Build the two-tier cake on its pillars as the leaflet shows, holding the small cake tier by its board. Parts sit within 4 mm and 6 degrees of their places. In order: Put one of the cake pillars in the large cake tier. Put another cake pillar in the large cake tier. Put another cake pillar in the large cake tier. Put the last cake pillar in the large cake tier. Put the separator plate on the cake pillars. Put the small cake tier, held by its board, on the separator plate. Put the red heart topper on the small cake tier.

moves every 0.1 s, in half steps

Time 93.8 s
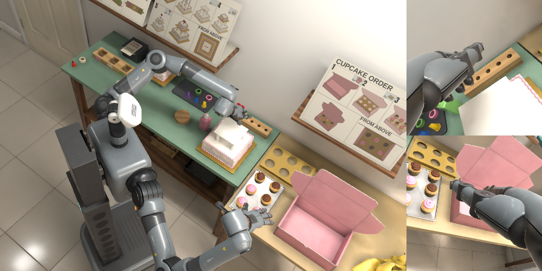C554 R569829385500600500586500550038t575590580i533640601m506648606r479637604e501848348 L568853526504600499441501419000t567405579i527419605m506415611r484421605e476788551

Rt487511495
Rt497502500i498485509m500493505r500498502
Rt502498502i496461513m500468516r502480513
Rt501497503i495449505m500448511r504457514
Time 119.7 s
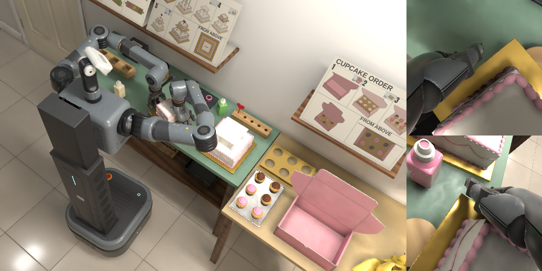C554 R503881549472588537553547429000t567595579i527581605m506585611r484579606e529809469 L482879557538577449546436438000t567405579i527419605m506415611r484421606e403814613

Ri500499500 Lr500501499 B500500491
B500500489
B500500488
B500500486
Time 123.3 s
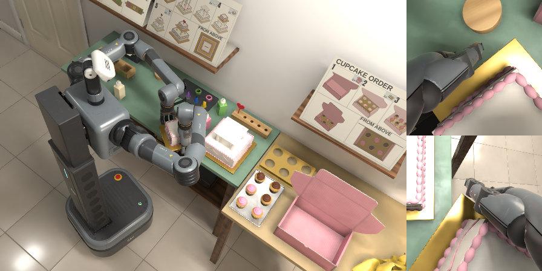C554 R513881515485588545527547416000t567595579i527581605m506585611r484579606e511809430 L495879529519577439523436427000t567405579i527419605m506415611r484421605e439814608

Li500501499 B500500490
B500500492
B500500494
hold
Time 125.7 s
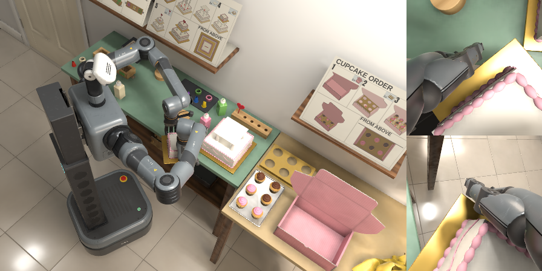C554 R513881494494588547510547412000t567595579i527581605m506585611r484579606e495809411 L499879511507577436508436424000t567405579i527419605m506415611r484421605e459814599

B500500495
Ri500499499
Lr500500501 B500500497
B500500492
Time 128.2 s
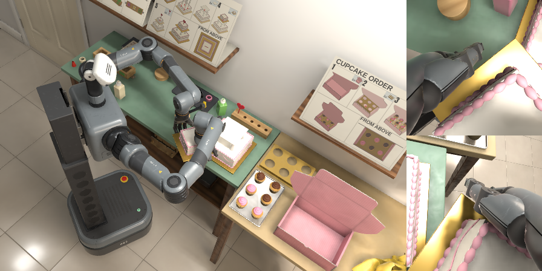C554 R533870498482588543533547418000t567595579i527581605m506585611r484579606e502816415 L515868512524577440528436429000t567405579i527419605m506415611r484421605e463810594

R565472526501474499500 L547472508500474500500
R565476526500474497500 L551474509500474500500
R565478529500474497500 L552478511500472500500
R565480532499474499500 L554482512500472500500
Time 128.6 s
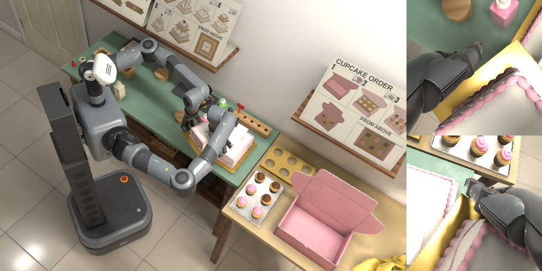C554 R547865504473588539549547426000t567595579i527581605m506585611r484579606e510819424 L526863514535577446542436436000t567405579i527419605m506415611r484421605e465808589

R567484535499474499500 L555484513500474500500
R567488535501474499500 L556488515501474499500
R566492536501474499500 L558490516501474499500
R560492533500478497500 L554492515500476500500
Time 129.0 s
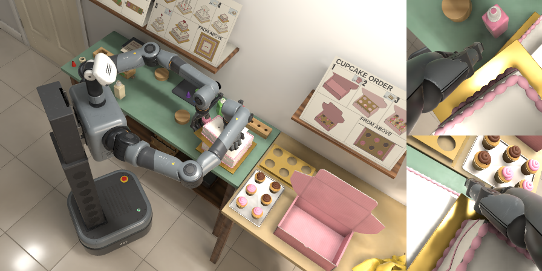C554 R561863512465588532562548438000t567595579i527581605m506585611r484579606e517822435 L540860517545577455554436446000t567405579i527419605m506415611r484421605e467808581

R553494529500480497500 L547494513500480500500
R544496525500484497500 L538496513500484500500
R529496519500490497500r500500499 L528496509501488499500
R518496510500494497500 L516496504501492499500
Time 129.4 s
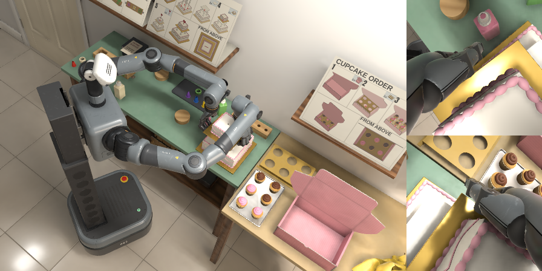C554 R571862517462588528570547446000t567595579i527581605m506585611r484579605e520822445 L549860520550577461561436453000t567405579i527419605m506415611r484421605e469809575

R507496504 Li500500501
hold
hold
Ri500499500 L499498501i500500499
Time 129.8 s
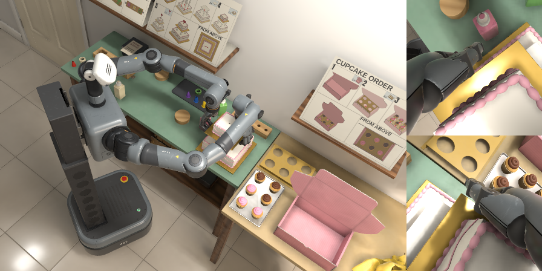C554 R572862518462588527571547447000t567595579i527581605m506585611r484579605e520822446 L550859520551577462561436454000t567405579i527419606m506415611r484421605e469809574

R503500506r500500501 L504500507
R511504517503500500500 L513504516501498501500
R519506529503498500500 L521506524i500501499
R524508530503498500500 L522508529504500501500
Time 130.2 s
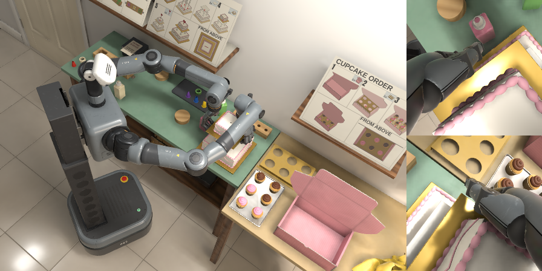C554 R574863521461588528571548448000t567595579i527581605m506585611r484579606e522823449 L552860523551577463562436454000t567405579i527419605m506415611r484421605e470810573

R521508530503500500500 L521508527
R517506526503500500500 L518506524503498500500
R512502519 L514504517i500501500
R506500509501500499500 L506500509
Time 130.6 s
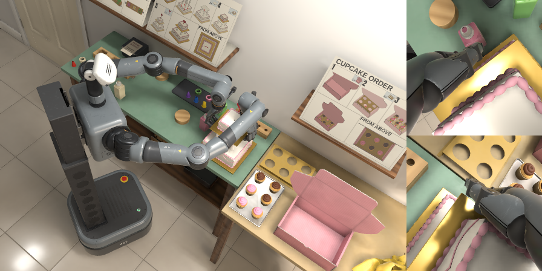C554 R578865527460587530571550450000t567595579i527581605m506585611r484579606e523823456 L557862529551578464562438453000t567405579i527419604m506415611r484421605e470812570

Lr500501500
hold
hold
Rr500499499
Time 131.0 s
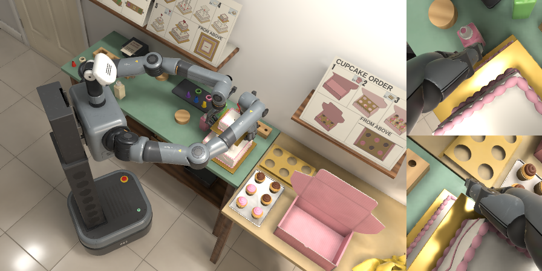C554 R579865527461587530571550450000t567595579i527581605m506585611r484579606e523823456 L557862529551578465562438453000t567405579i527419604m506415611r484421606e470812570

hold
R499504501499500499500 L500506500i500500501
R500514500496500499500 L499518501497502500500
R500522500496500499500i500500499 L499526501496502499500i500501500
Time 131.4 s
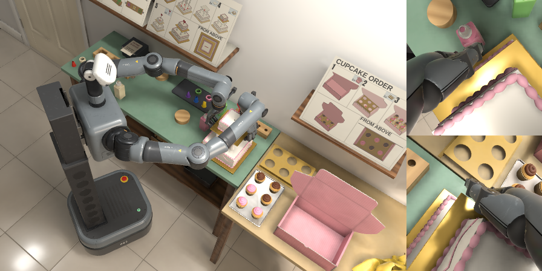C554 R579866527461587529571549449000t567595579i527581605m506585611r484579605e523824457 L557864529551578464562437453000t567405579i527419605m506415611r484421606e470813571

R499524501 L500524503
R499522501 L500520500
R499520499r500502501 L497518497
R497520500r500503503 L499514499
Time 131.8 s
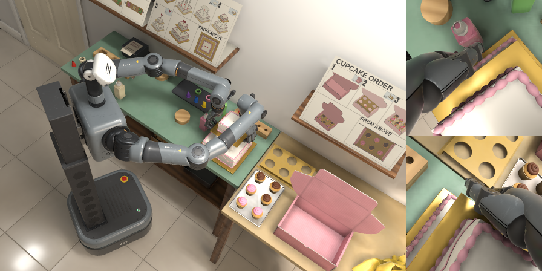C554 R579871527462588528571548449000t567595579i527581604m506585611r484578604e523825457 L557869529552577463561436453000t567405579i527419605m506415611r484421606e471815572

Rr500502502
Ri500500501
Li500499500r500499500
Rr500499499
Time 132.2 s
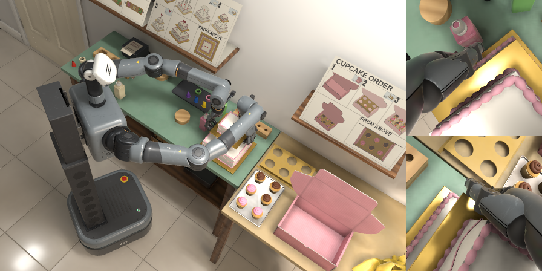C554 R579872527462588528571548449000t567595579i527581605m506585611r484580606e523826456 L557870529551577463562436453000t567405579i527420605m506415611r484422605e471816572

hold
R504500499 L499500501
R513500490 L490500507
R521498485 L481498512
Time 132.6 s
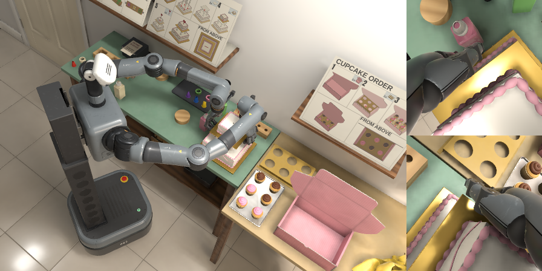C554 R580872526461588528571548449000t567595579i527581605m506585611r484579605e523826456 L556870530551577463562437453000t567405579i527419605m506415611r484421605e470815574

R523494483 L480494514
R520486486 L483488511
R513468490 L489468508
R506448494 L493446507
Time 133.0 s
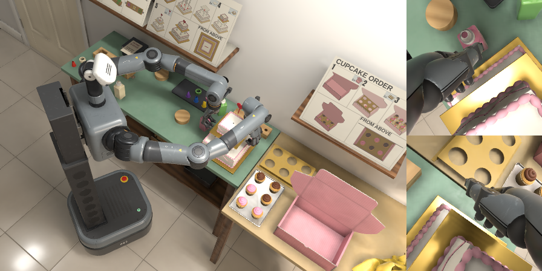C554 R584869523461588528571548449000t567595579i527581605m506585611r484579605e523824457 L553866532552577463562436454000t567405579i527419605m506415611r484421605e469812580

R506430494 L491430506
R509418492 L487420507
R511418492 L486420508
R511426492 L487428510
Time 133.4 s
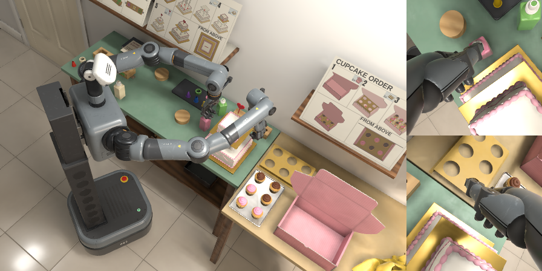C554 R586852522462588529571548449000t567595579i527581605m506585611r484579605e523816460 L550850534552577463562436453000t567405579i527419605m506415611r484421605e467805581

R510444493 L490444507
R509464494 L494462506
R503484497 L497482503
R500496500
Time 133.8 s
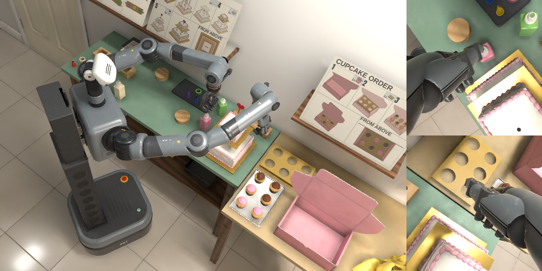C554 R588843520462588528571548449000t567595579i527581605m506585611r484579605e522812463 L549841535551577463562437453000t567405579i527419605m506415611r484421605e465801581

hold
hold
hold
Lt508511507i500497507m500499501r500502500
Lt511541526i501489516m500495505r501509497
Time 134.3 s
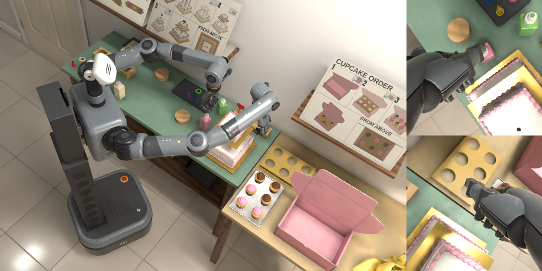C554 R588843521462588528571548449000t567595579i527581605m506585611r484579605e522812463 L549841535551577463562437453000t571411583i527416610m506414612r484422605e465801581

Lt492571541i501479517m500488510r502529483
Lt452588536m500482511r502534471
Lt446565519m500488507r502525468
Lt458538502i500499501m500492503
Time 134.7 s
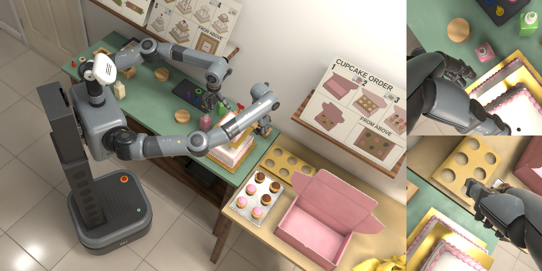C554 R588844521462588528571548449000t567595579i527581605m506585611r484579605e522812463 L549841535551577463562437453088t530501625i529396624m506396624r487458573e465801581

Lt482517496i500497500
Lt492508497r500501496
Lm500499500
R500502500 L500504500
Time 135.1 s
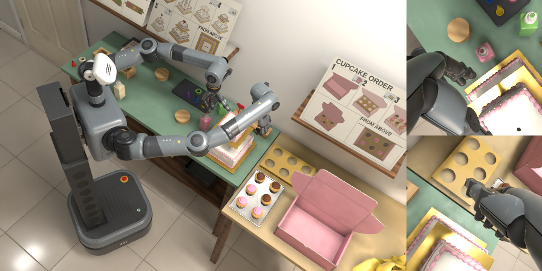C554 R588844521462588528571548449000t567595579i527581605m506585611r484579605e522812463 L549841535551577463562437453096t518513622i529396624m506393625r487460567e465801581

R500514500e499514499 L500516500t499500500e500514500
R500532500e500532497 L499532499e499530501
R500546500e501542496 L500544500e500538503
R500542500e500538497 L501542501e499536501
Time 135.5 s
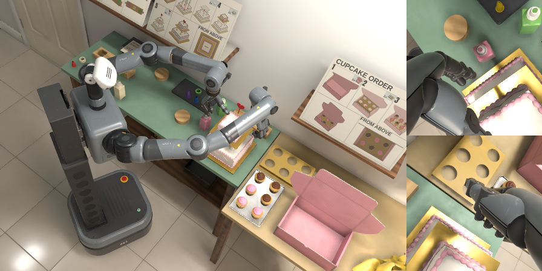C554 R588851521462588528571548449000t567595579i527581605m506585611r484579605e522818463 L549849535551577463562437453096t517513622i529396624m506393625r487460567e465806582

R500540500e499538499 L500540500e500538500
R499536499e500538500 L497536500e500540500
R500532500e499536501 L499534501e500538500
R500522500e499530504 L500522500e499530496
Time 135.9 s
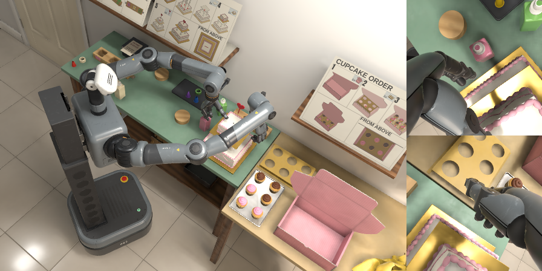C554 R588859520462588528571548449000t567595579i527581605m506585611r484579605e522826463 L549857535551577463562437453096t517513622i529396624m506393625r487460567e465815582

hold
hold
hold
hold
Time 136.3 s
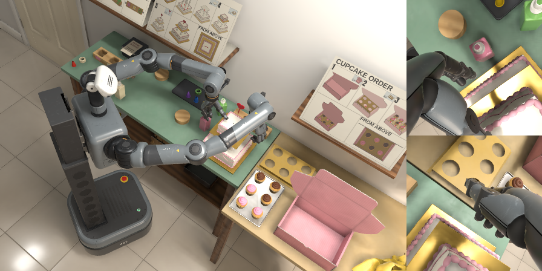C554 R588859520462588528571548449000t567595579i527581605m506585611r484579605e522828463 L549857535551577463562436453096t517513622i529396624m506393625r487460567e465816581

hold
L481490512504508499500t500492502i500505501m500505500
L460478525507520496500t500486502i499510501m500511500
L443464536511528494500t500486501i499510500m500512500
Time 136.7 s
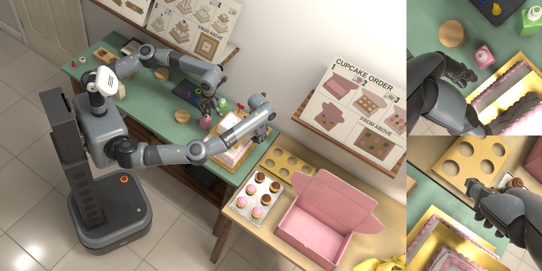C554 R588860520461588528571548449000t567595579i527581605m506585611r484579605e522828463 L543854538549578461555437445084t517504623i528404626m506401625r487460567e462814587

L432458542513532493500i499507499m500512500
L429456544513534493500t500496500i499508499m500512500
L429458544513534493500i499510499m500512500
L429460542513534493500t500498498i499511500m500512500
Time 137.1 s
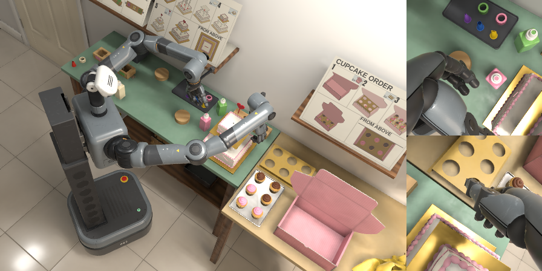C554 R588860520461588528571548449000t567595579i527581605m506585611r484579605e522828463 L527845548544579457535441428064t517497624i527416624m506416625r487460567e451808602

L430462543511534492500t500492499i499512500m500512500
L436468540511534489500t500488500i499511500m500510500
L443476539513534487500t500488500i500505500m500505500
L451486536511532486500t500489500i500503500m500503500
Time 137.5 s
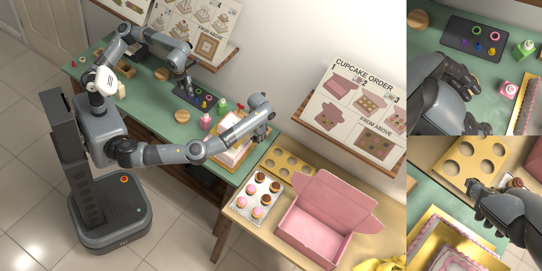C554 R588859521462588528571548449000t567595579i527581605m506585611r484579605e522828463 L513838556540579453509446417040t517484624i526427625m506427625r487460567e436806614

L460498533510532485500t500498500i500502500m500502500
L468510531509530483500t500501500i500501500m500501500
L477522528509528480500t500501500
L488536522507528479500t500495500i500502500m500502500
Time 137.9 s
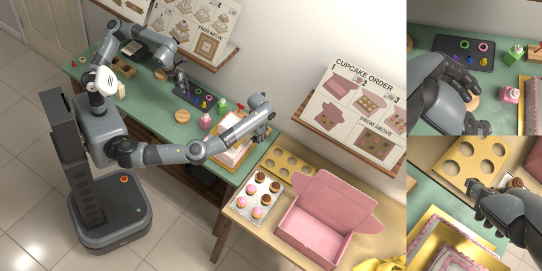C554 R588859521462588528571548449000t567595579i527581605m506585611r484579605e522828463 L507842562540577449482452414037t517482624i526428625m506429625r487460567e422810623

L500548520505528476500t500498500i500501500m500499500
L511562517503526475500t500498500m500501500
L520574514502524473500t500499500i500499500m500499500e459532521
L530584510500524472500e470538518
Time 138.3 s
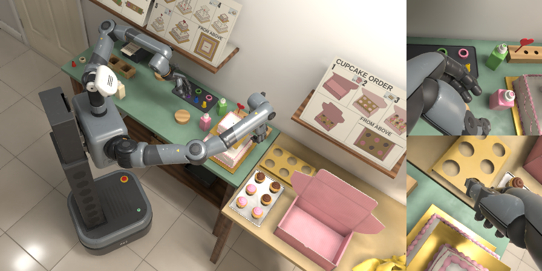C554 R588859521462588528571548449000t567595579i527581605m506585611r484579605e522828463 L510856566543570443457460419034t517479624i526429625m506429625r487460567e412817629

L541586510500524472500
L555584513500524472500
L569574516500524472500
L586554519500522475500
